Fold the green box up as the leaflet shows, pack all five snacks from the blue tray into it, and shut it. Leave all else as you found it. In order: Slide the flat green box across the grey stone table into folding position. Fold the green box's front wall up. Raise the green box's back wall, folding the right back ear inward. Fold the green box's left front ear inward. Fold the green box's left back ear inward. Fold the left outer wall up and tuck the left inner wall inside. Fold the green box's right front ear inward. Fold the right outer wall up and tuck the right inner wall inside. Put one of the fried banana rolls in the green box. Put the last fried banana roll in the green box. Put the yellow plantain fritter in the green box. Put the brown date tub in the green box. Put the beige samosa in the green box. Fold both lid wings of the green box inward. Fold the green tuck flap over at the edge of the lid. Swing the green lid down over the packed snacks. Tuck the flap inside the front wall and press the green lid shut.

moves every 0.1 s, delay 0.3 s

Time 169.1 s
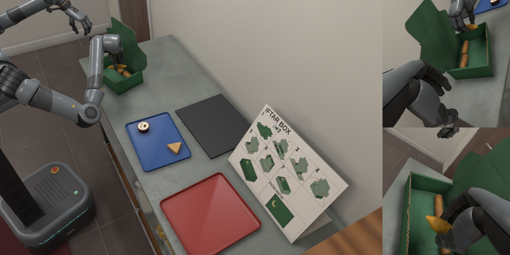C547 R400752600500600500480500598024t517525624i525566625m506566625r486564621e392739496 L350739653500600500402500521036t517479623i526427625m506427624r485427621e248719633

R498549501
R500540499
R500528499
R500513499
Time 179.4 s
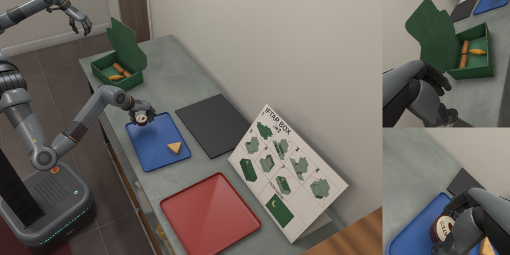C547 R444762516501600500583499555050t516508624i526573625m506576624r486568621e362746443 L350739653500600500402500521036t517479623i526427625m506427624r485427621e248719633

R482492552500497500500
R482493551500497500500
R482493551500497500500
R482494551501497500500
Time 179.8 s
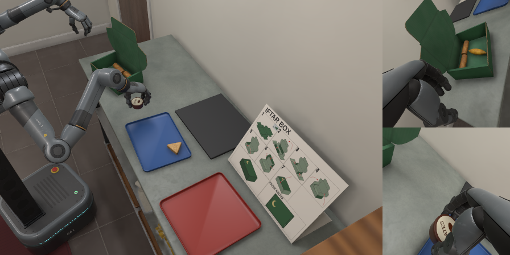C547 R437753537500600500581500559050t516508624i526573625m506576624r486568621e374745453 L350739653500600500402500521036t517479623i526427625m506427624r485427621e248719633

R482494551501497500500
R481494551501497500500
R480494550501497500500
R477497548500497500500
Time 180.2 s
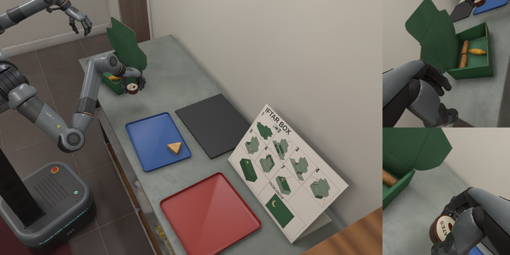C547 R429751559500600500578500562050t516508624i526573625m506576624r486568621e384745468 L350739653500600500402500521036t517479623i526427625m506427624r485427621e248719633

R473500547500497500500
R469503545501497500500
R468508541501497500500
R475523531
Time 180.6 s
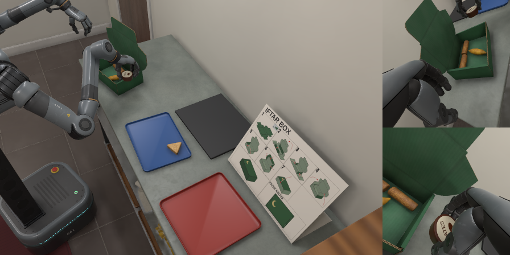C547 R419750581500600500575500566050t516508624i526573625m506576624r486568621e388745485 L350739653500600500402500521036t517479623i526427625m506427624r485427621e248719633

R484539520
R493548509501499500500t502508499m500497499
R498548501
R500539498
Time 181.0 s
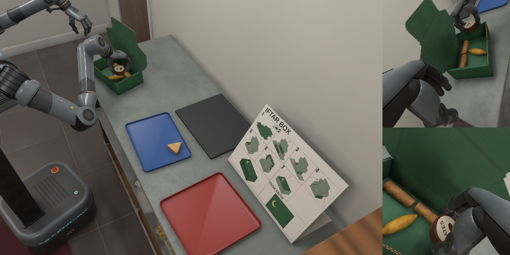C547 R408759595500600500574500568050t516508624i526573625m506576624r486568621e385747495 L350739653500600500402500521036t517479623i526427625m506427624r485427621e248719633

R500527499
R499514500
hold
R500500499
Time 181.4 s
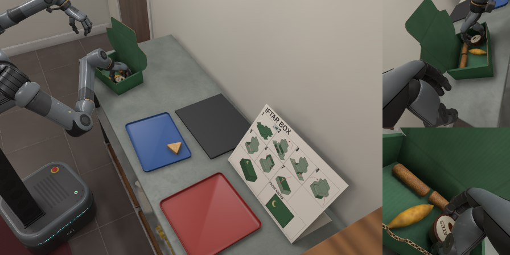C547 R407776595500600500573500568049t517508623i526573625m506575624r486568621e381751491 L351739653500600500402500521036t517479623i526427625m506427624r485427621e248719633

Rt500508500
hold
hold
Rt500504500i500497500m500499500
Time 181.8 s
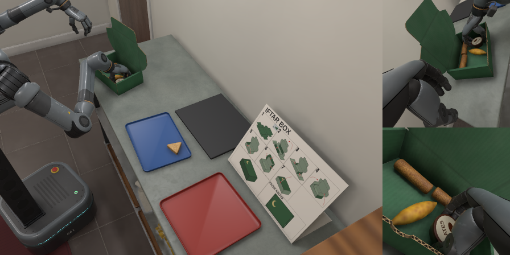C547 R407777595500600501573499568049t517508623i526573625m506575624r486568621e380752490 L350739653501600500402500521036t517479623i526427625m506427624r485427621e248719633

Rt501500500i500501500m500499500
Rt500499500m500501500r500501500
Rt500499500i500502500m500502500r500502500
Rt500498500i500502500m500503500r500503500
Rt500497500i500503500m500503500r500504500
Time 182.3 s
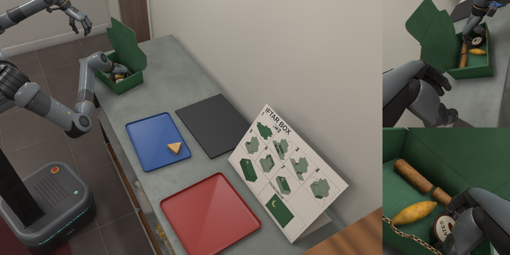C547 R407777595500600501573499568051t517507623i526574625m506575624r486568621e380752490 L350739653501600500402500521036t517479623i526427625m506427624r485427621e248719633

Rt500493500i501512500m500510500r499512500
Rt500497500i501512500m500510500r498517500
Rt500501500
Rt500504500
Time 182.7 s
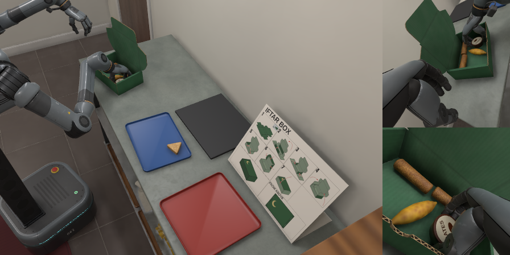C547 R407777595500600501573499568057t517505623i526577625m506579624r485572621e380752490 L350739653501600500402500521036t517479623i526427625m506427624r485427621e248719633

R500496500
R500490500
R500477500e508493505
R500462500
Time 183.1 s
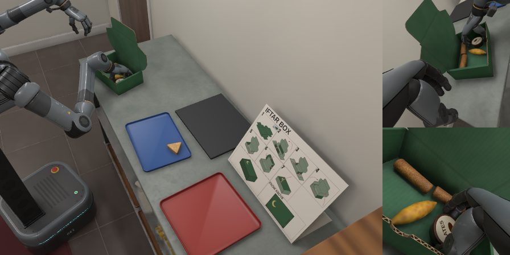C547 R407777595500600500573499568067t517504623i527588625m506588624r484587621e380752490 L350739653501600500402500521036t517479623i526427625m506427624r485427621e248719633

R502452499500502500500t500495500i500505499m500505500r500505500
R505449495499505500500
R508459490499509500500i500504500
R513478483500514500500r500502500
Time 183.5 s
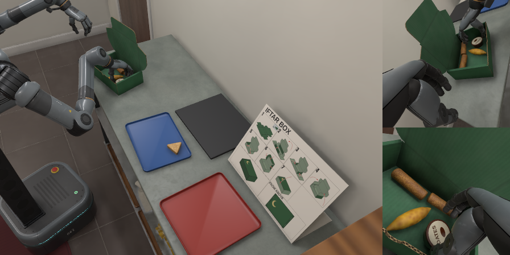C547 R407765595500600501573499568067t517505623i527588625m506588624r484588621e384748494 L350739653500600500402500521036t517479623i526427625m506427624r485427621e248719633

R516491479500518500500
R517497478500519500500
R517498479500519500500
R517498479499519500500e501499497
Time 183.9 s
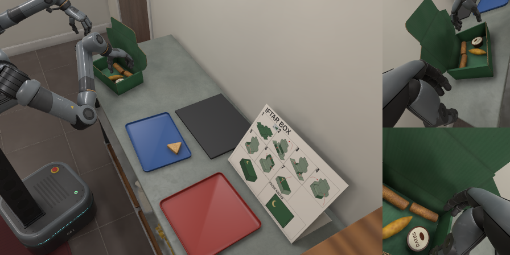C547 R412750590500600501584499555076t517500623i528593625m506592624r483593621e386746496 L350739653501600500402501521036t517479623i526427625m506427624r485427621e248719633

R517498478499519500500e502498496
R519499475500519499500
R520500471500519499500
R522502466499519500500
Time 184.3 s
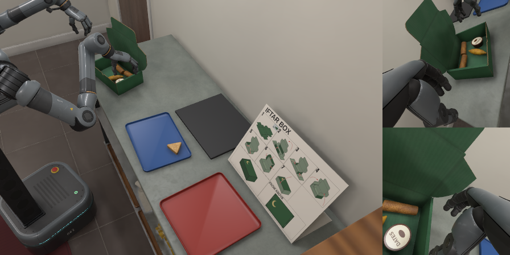C547 R419749580500600500596500529076t517500623i528593625m506593624r483593621e386746494 L350739653501600500402501521036t517479623i526427625m506427624r485427621e248719633

R524503462499519500500
R526504460500519500500
R527504458500519500500e500500482
R527504457499519500500e510489473
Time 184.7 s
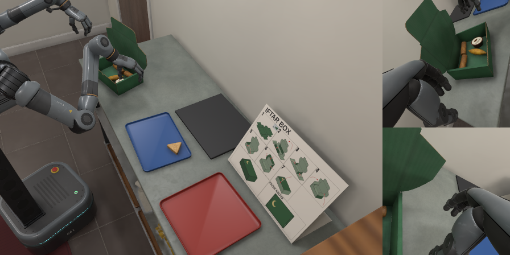C547 R429750567500600500600500500076t517500623i528593625m506593624r483593621e385748489 L350739653501600500402501521036t517479623i526427625m506427624r485427621e248719633

R527505458499519500500e518476463
R527504458500519499500e517473464
R527504458500519499500e511478470
R527504459500519500500e507483477
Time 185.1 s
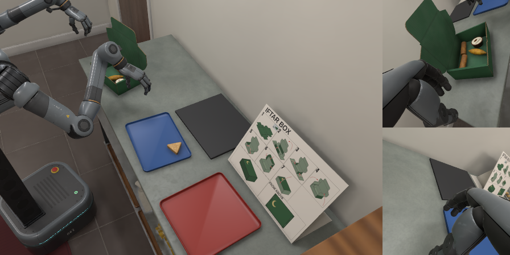C547 R440752549500600500596500472076t517500623i528593625m506593624r483593621e388743478 L350739653501600500402501521036t517479623i526427625m506427624r485427621e248719633

R527504458499519500500e504486482
R526504458499518500500e502489486
R526504458500518500500e501492489
R527504459500519499500e501494493
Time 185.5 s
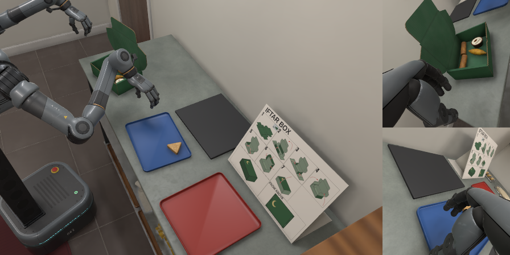C547 R452754531500600500584500445076t517500623i528593625m506593624r483593621e392735467 L350739653501600500402501521036t517479623i526427625m506427624r485427621e248719633

R527504459499519499500e502495496
R527504458499519500500e503495498
R527504458500519500500e504494500
R527504458500519499500
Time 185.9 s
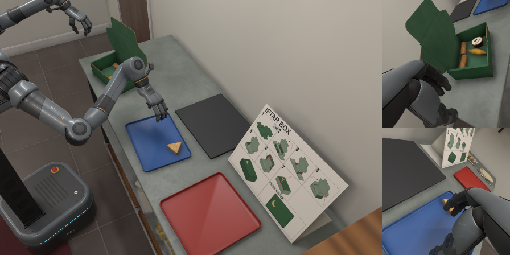C547 R464756512500600500565500424076t517500623i528593625m506593624r483593621e392732463 L350739653501600500402501521036t517479623i526427625m506427624r485427621e248719633

R527504458499519499500
R526504458499519499500
R520503468499514499500
R510501484
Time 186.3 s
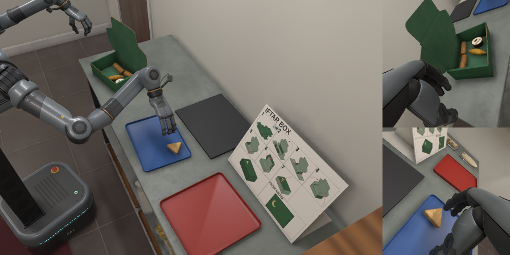C547 R476758494500600500540500409076t517500623i528593625m506593624r483593621e395729465 L350739653501600500402501521036t517479623i526427625m506427624r485427621e248719633

R502500496499502499500
hold
R499500501500500500500
R501508501500498500500
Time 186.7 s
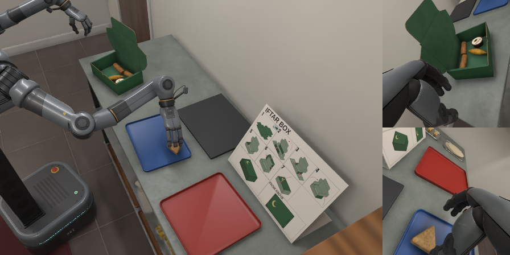C547 R483759483500600500525500403076t517500623i528593625m506593624r483593621e397727467 L351739653500600500402500521036t517479623i526427625m506427624r485427621e248719633

R502523500500497500500
R502532499500497500500
R501533499e495507499
R500527500
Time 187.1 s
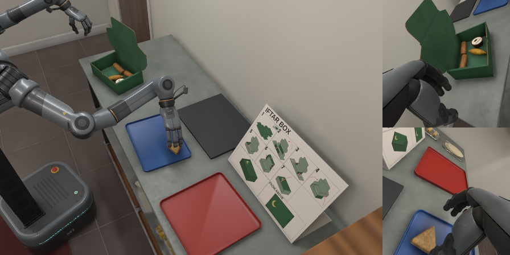C547 R483762483500600499526499403076t517500623i528593625m506593624r483593621e396728467 L350739653501600500402500521036t517479623i526427625m506427624r485427621e248719633

R499521500
R500513500
R500505500
hold
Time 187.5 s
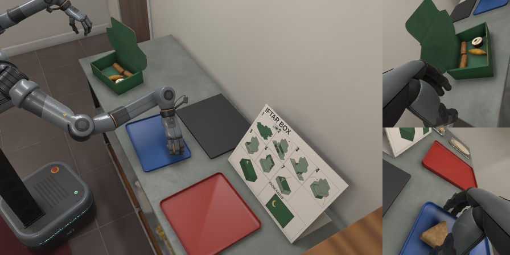C547 R484775483500600499528499404076t517500623i528593625m506593624r483593621e394731467 L351739653501600500402500521036t517479623i526427625m506427624r485427621e248719633

Rt500504500i500497500m500497500r500497500
Rt500507500i500495500m500495500r500495500
Rm500495500r500495500
Rt500506500i500495500m500495500r500495500
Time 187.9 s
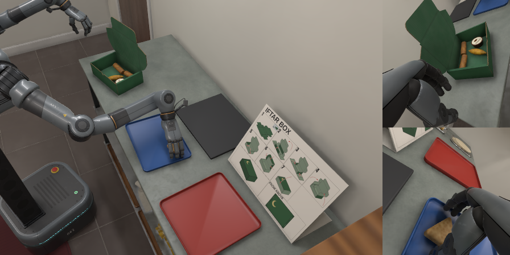C547 R484777483500600499528499404075t517501623i528593625m506592624r483593621e394732467 L350739653500600500402500521036t517479623i526427625m506427624r485427621e248719633

Rt500506500i500495500m500495500r500495500
Rt500505500i500495500m500495500r500495500
Rt500505500i500495500m500495500r500495500
Rt500504500i500495500m500495500r500495500
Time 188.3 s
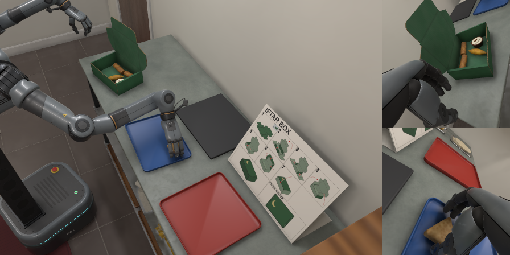C547 R484777483500600499528499404060t517509623i527586625m506585624r484586621e394732467 L350739653500600500402500521036t517479623i526427625m506427624r485427621e248719633

Rt500499500i500495500m500500501r500495500
Ri500495500m500501500r500495500
Ri500495500r500495500
Ri500495500r500495500
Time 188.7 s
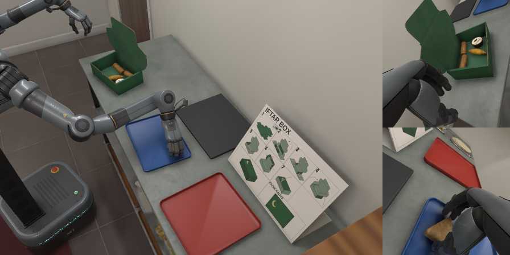C547 R484777483500600499528499404053t517512623i527581625m506582624r484580621e394732467 L350739653500600500402500521036t517479623i526427625m506427624r485427621e248719633

Ri500495500r500495500
Ri500495500r500495500
Ri500495500r500495500
Ri500495500r500495500
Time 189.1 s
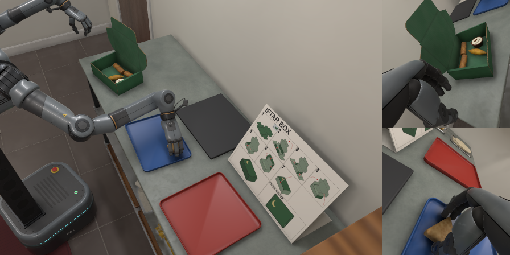C547 R484777483500600499528499404051t517510623i526574625m506583624r485573621e394732467 L350739653500600500402500521036t517479623i526427625m506427624r485427621e248719633

Ri499495500r500495500
Ri499494500r500495500
Ri499494500r500495500
Ri499494500r500495500
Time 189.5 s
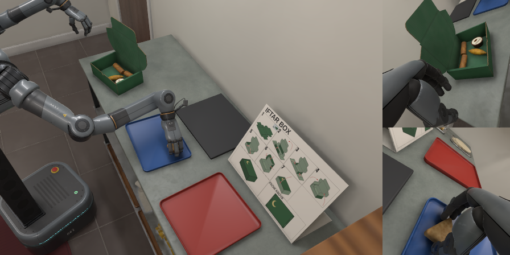C547 R484777483500600499528499404049t517510623i525568625m506583624r486567621e394732467 L350739653500600500402500521036t517479623i526427625m506427624r485427621e248719633

Ri499494499r500495500
Ri499494499r500495500
Rt500504500i500499499r500503500
Rt500509500i500498499m500499500r499507500
